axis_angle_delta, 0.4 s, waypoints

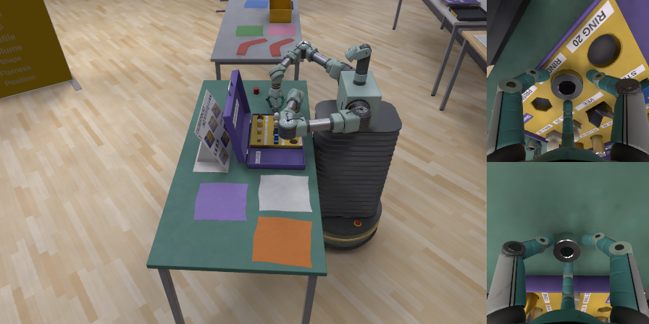R 460 -274 26, 0 0 -100, -86 50 0, 49, tips 0 -32 146, 29 16 146, -28 16 147. L 354 15 45, 0 0 -100, 26 96 0, 65, tips 0 41 147, 35 -20 146, -35 -20 146. Base. Camera 485 1786 1354, 7 -75 -66, -100 -7 -4

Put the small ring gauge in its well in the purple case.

right position: 0.0 0.0 -0.1; gripper: 3.9; thumb: 0.0 0.1 0.0; index: -0.5 -0.3 0.1; middle: 0.5 -0.4 0.0
left position: 0.0 0.0 0.0; rotation: -1.00 0.00 -0.07 0.1; thumb: 0.0 0.0 0.0; index: 0.0 0.0 0.0; middle: -0.1 0.0 0.0
base: 0.0 0.0 0.0
